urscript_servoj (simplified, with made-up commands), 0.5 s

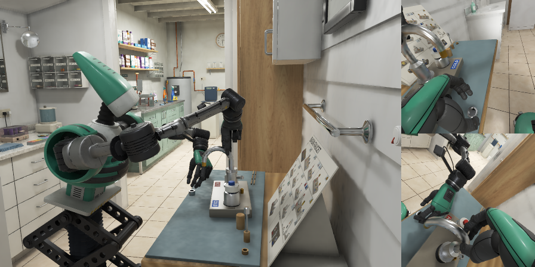R joints 117 22 -80 65 125 -85 -52, 568 -2 204, -1 2 -100, -17 99 2, 12, tips 15 32 124, 24 60 125, 5 58 125, -10 43 56, -22 42 51. L joints 91 61 -76 123 104 -53 10, 421 45 60, -31 -27 -91, -59 81 -4, 43, tips 15 -18 124, 24 -76 125, 6 -76 125, -10 -40 66, -21 -39 59. Torso joints 144. Base. Camera 713 -1161 470, -20 96 -17, 98 20 -2
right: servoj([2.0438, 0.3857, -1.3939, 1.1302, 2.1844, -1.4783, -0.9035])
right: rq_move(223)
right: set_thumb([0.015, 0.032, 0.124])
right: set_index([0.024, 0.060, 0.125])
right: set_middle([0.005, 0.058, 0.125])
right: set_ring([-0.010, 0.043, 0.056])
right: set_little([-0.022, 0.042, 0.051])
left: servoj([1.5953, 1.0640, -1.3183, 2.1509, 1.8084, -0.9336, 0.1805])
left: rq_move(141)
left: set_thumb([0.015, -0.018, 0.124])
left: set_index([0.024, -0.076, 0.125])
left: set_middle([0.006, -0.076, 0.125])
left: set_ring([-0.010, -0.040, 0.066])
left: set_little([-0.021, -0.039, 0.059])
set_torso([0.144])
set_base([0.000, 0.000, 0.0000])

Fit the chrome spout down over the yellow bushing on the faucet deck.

right: servoj([2.0291, 0.3875, -1.3995, 1.1345, 2.1735, -1.4649, -0.8930])
right: rq_move(255)
right: set_thumb([0.016, 0.054, 0.116])
right: set_index([0.022, 0.051, 0.122])
right: set_middle([0.005, 0.045, 0.118])
right: set_little([-0.021, 0.041, 0.051])
left: servoj([1.5946, 1.0619, -1.3185, 2.1464, 1.8100, -0.9344, 0.1778])
left: rq_move(140)
left: set_thumb([0.015, -0.017, 0.124])
left: set_index([0.024, -0.075, 0.125])
set_base([0.000, 0.000, 0.0001])
